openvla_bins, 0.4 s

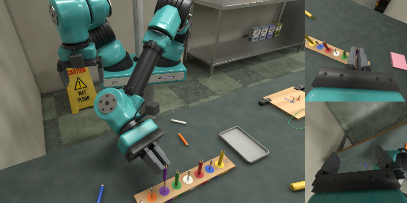R -209 -70 623, 1 82 58, 98 -11 14, 94. L 19 146 463, 63 71 -33, -73 39 -56, 8. Camera 485, -1 -82 -58

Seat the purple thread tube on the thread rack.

128 128 128 128 128 128 255 128 131 130 128 128 128 0
